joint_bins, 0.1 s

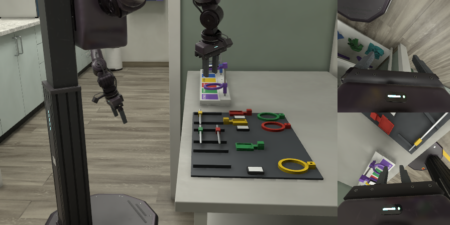R joints 21 106 -26 132 -62 13 30, 355 -322 975, 15 22 -96, -97 -14 -18, 32. L joints 41 65 -126 111 12 -43 97, 220 269 638, 30 0 -96, 0 100 0, 110. Torso joints 735. Base. Camera -431 -1476 1305, 44 83 -33, 88 -47 -1

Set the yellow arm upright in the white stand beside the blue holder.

134 137 107 129 146 130 134 75 128 128 128 128 128 128 128 255 128 128 128 128
